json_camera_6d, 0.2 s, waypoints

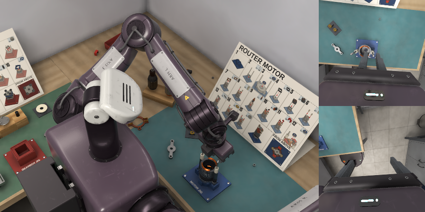R 410 346 932, 0 66 75, 59 61 -53, 110. L 188 160 1288, 20 51 84, 62 59 -51, 23. Base. Camera 1269, 0 -66 -75
{"right": {"position": [0.410, 0.346, 0.932], "rotation": [0.810, -0.442, 0.386, 0.587, 0.611, -0.531], "gripper": 0.110}, "left": {"position": [0.188, 0.160, 1.288], "rotation": [0.757, -0.622, 0.199, 0.622, 0.592, -0.513], "gripper": 0.023}, "base": [0.000, 0.000, 0.000]}

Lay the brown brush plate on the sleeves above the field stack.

{"right": {"position": [0.410, 0.346, 0.932], "rotation": [0.810, -0.443, 0.385, 0.587, 0.610, -0.533], "gripper": 0.110}, "left": {"position": [0.176, 0.117, 1.274], "rotation": [0.773, -0.605, 0.192, 0.601, 0.601, -0.527], "gripper": 0.023}, "base": [0.000, 0.000, 0.000]}
